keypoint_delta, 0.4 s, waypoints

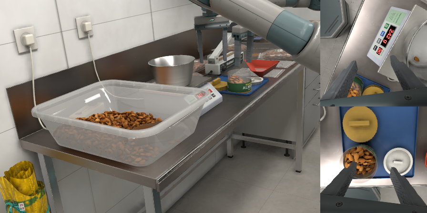R 335 383 1592, -6 100 6, 71 0 70, 79. L 176 311 1392, 0 100 0, -100 0 1, 79. Base. Camera 508, -3 33 94, 99 10 0

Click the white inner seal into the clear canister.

R546532568540502512481502461 L500499502534500424467500574 B500500500
